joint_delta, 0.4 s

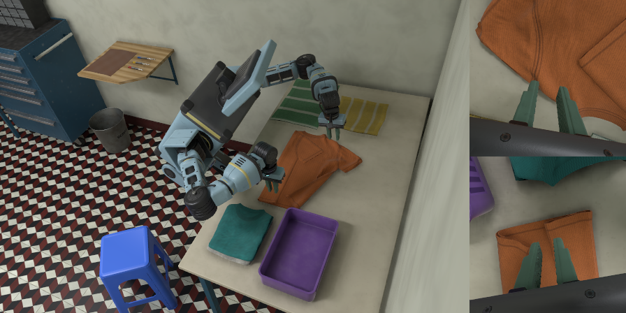R joints 143 55 -91 123 -80 94 -21, 452 -237 871, 8 0 -100, -100 1 -8, 17. L joints 139 31 -93 90 -86 89 -32, 595 151 861, 13 0 -99, -99 1 -13, 25. Torso joints 245. Base. Camera 909 -1165 2118, -39 59 -70, 89 43 -13

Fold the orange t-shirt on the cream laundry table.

R496522505554501497532503 L505581513664518518584500
